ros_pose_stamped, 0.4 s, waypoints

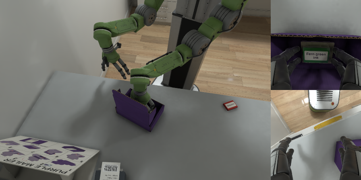R 448 -230 895, 0 14 -99, 0 99 14, 126, tips 19 -75 146, 18 76 146, -18 76 146, -18 -75 146. L 547 -5 835, 0 0 -100, -1 100 0, 88, tips 18 52 147, 18 -52 147, -18 -52 146, -18 52 146. Base. Camera 929 237 1643, -47 -33 -82, -53 84 -3
right_pose: {position: {x: 0.4484, y: -0.2299, z: 0.8945}, orientation: {x: -0.002, y: -0.998, z: -0.070, w: 0.002}}
right_gripper: {position: 0.1261}
right_thumb: {thumb_x: 0.0186, thumb_y: -0.0753, thumb_z: 0.1458}
right_index: {index_x: 0.0184, index_y: 0.0755, index_z: 0.1459}
right_middle: {middle_x: -0.0184, middle_y: 0.0760, middle_z: 0.1457}
right_ring: {ring_x: -0.0184, ring_y: -0.0750, ring_z: 0.1463}
left_pose: {position: {x: 0.5474, y: -0.0055, z: 0.8353}, orientation: {x: 0.004, y: -1.000, z: 0.000, w: 0.000}}
left_gripper: {position: 0.0884}
left_thumb: {thumb_x: 0.0183, thumb_y: 0.0522, thumb_z: 0.1465}
left_index: {index_x: 0.0184, index_y: -0.0522, index_z: 0.1466}
left_middle: {middle_x: -0.0184, middle_y: -0.0522, middle_z: 0.1465}
left_ring: {ring_x: -0.0184, ring_y: 0.0518, ring_z: 0.1463}
base: {forward: 0.0000, left: 0.0000, turn_left: 0.000}

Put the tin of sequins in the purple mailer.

right_pose: {position: {x: 0.4480, y: -0.2297, z: 0.8948}, orientation: {x: -0.002, y: -0.998, z: -0.066, w: 0.002}}
right_thumb: {thumb_x: 0.0186, thumb_y: -0.0752, thumb_z: 0.1459}
right_index: {index_x: 0.0184, index_y: 0.0751, index_z: 0.1460}
right_middle: {middle_x: -0.0184, middle_y: 0.0759, middle_z: 0.1458}
left_pose: {position: {x: 0.5336, y: -0.0024, z: 0.8853}, orientation: {x: 0.004, y: -1.000, z: 0.000, w: 0.003}}
left_gripper: {position: 0.0888}
left_index: {index_x: 0.0184, index_y: -0.0529, index_z: 0.1465}
left_middle: {middle_x: -0.0184, middle_y: -0.0529, middle_z: 0.1464}
left_ring: {ring_x: -0.0184, ring_y: 0.0522, ring_z: 0.1463}
base: {forward: 0.0001, left: 0.0000, turn_left: 0.000}
